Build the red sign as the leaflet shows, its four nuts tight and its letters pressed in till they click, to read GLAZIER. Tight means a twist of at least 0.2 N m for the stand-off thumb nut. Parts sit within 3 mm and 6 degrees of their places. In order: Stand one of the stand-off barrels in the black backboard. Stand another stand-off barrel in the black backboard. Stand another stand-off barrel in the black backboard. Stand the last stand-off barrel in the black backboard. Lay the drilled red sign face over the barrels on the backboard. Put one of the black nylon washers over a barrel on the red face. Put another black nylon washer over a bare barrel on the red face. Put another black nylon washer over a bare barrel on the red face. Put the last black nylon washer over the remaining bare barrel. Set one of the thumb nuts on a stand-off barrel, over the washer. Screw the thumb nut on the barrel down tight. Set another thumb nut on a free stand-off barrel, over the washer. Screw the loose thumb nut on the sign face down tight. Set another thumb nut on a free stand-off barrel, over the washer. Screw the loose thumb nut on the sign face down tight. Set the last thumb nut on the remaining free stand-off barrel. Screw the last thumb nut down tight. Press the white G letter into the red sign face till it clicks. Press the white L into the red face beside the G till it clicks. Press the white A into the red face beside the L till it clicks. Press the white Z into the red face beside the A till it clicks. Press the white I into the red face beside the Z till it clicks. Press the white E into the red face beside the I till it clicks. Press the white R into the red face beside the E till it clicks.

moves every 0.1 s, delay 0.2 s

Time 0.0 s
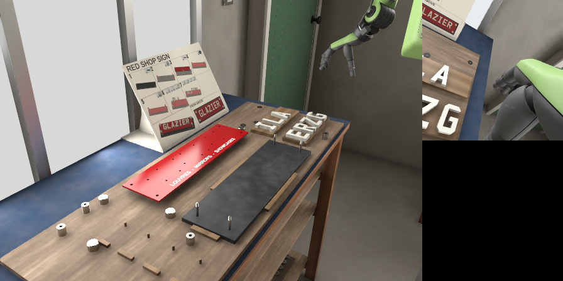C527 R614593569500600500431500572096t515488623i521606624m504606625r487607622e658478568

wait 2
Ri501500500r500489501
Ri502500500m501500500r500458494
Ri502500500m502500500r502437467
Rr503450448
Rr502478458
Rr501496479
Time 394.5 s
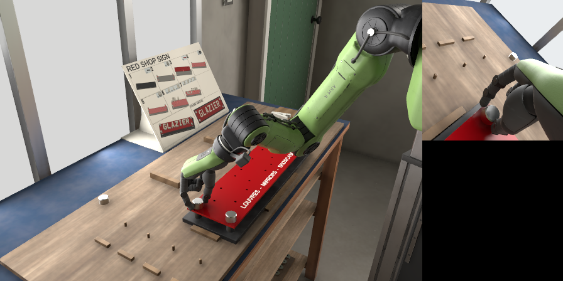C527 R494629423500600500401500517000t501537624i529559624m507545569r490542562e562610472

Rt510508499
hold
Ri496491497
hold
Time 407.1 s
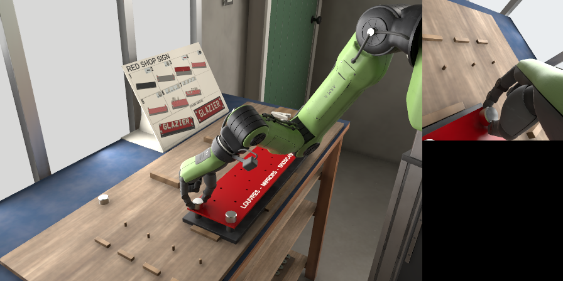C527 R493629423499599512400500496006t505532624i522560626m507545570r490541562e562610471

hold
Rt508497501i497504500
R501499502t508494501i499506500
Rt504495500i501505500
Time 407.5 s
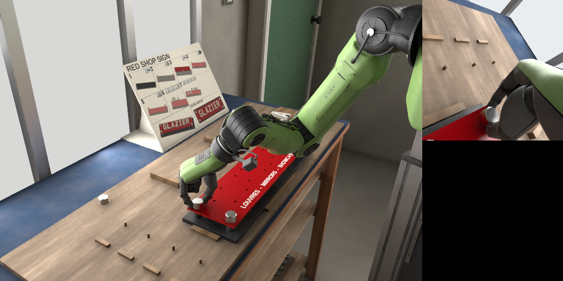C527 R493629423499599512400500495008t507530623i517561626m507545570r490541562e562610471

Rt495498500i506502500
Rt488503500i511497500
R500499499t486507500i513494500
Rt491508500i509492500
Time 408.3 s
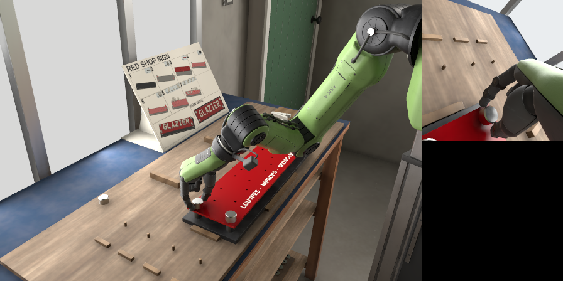C527 R494629423499599513400500496003t500534624i530558626m507545570r490541562e562610471

hold
Rt512508498i494490496
Rt512509498i493490496
Rt514509497i493490495
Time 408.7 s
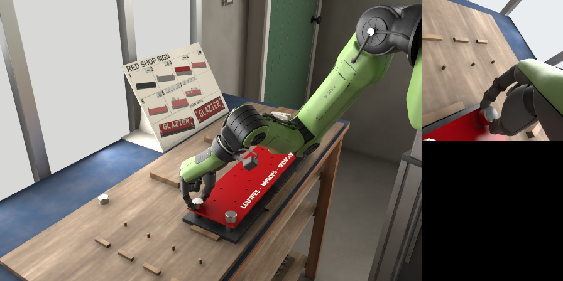C527 R494629423499599513400500496002t503534624i528558626m507545570r490541562e562610471

Ri493489495
Rt515510496i495488495
Ri496488496
Rt515512497
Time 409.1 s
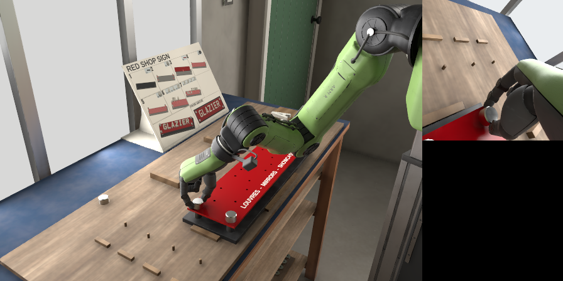C527 R493629424499599513400500496005t504533623i521561625m507545570r490541562e562610471

Rt511496501i497503500
Rt511493502i498506500
Rt510493501i499506500
Rt499497500i504503500
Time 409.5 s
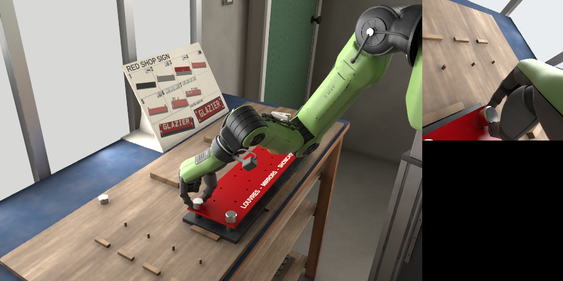C527 R493629424499599513400500495007t505532623i517562626m507545570r490541562e562610471

Rt490501500i509499500
Rt486505500i513495500
Rt487507500i511493500
Rt496509500i505492499
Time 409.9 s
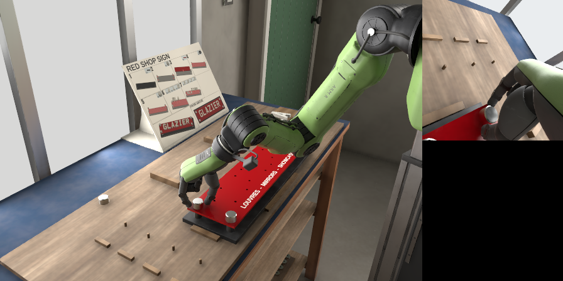C527 R494629424499599513400500496015t508526624i522567626m507545570r490541562e562610471

Rt505511500i497489498
Rt511514498i493486496
Rt512508499i493489497
hold
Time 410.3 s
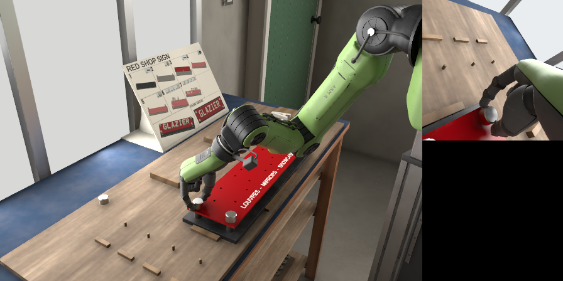C527 R494629423499599513400500496001t501535624i529558625m507545570r490541562e562610471

Rt512508499i494490496
Rt512509498
Rt514509497i494490495
Rt514510497i493489495
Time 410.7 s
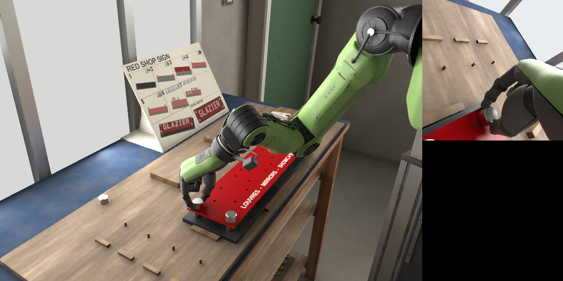C527 R493629423499599512400500496003t502534624i526559626m507545570r490541562e562610471

Rt515510497
Rt515511497i496488496
Ri497488496
R501499500t511511497
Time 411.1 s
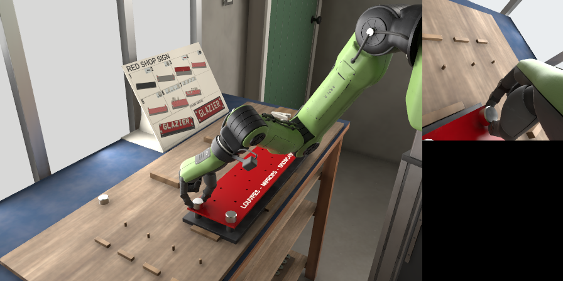C527 R493629424499599513400500496005t504533623i519561626m507545570r490541562e562610471

Rt511505499i499494498
Rt510496501i499502500
Rt510493501i499506500
hold
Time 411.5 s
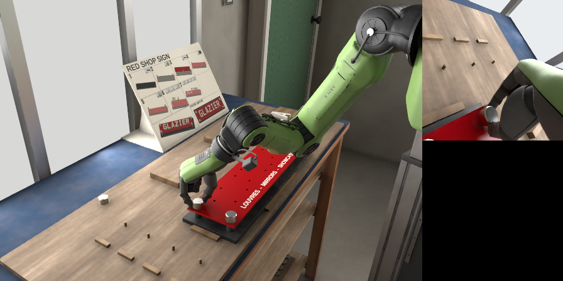C527 R493629424499599513400500495007t505531623i516562626m507545570r490541562e562610471

hold
hold
Rt500499500
Rt500500501
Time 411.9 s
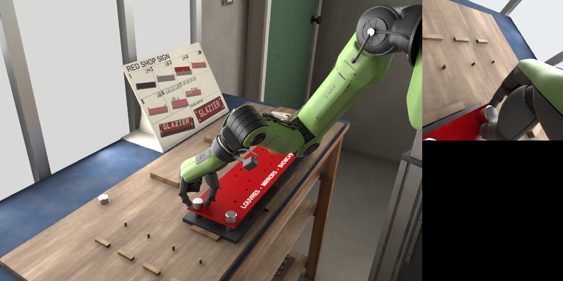C527 R494629424499599513400500496016t515525624i515567626m507545570r490541562e562610471

Ri500501500m499499503r500499502
Rm499499504r500499504
Rm499499504
R500500501498503500500
R500499501496508500500
R500499502494511500500
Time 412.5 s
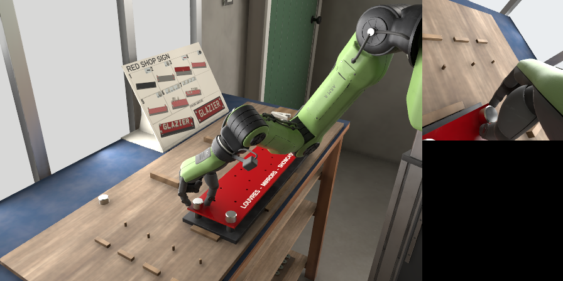C527 R494629424499599513400500496016t515525625i515568626m506544573r490540565e562610471

R500500502494512500500
R500500501493511500500
R500500501493511501500
R500500502493511502500
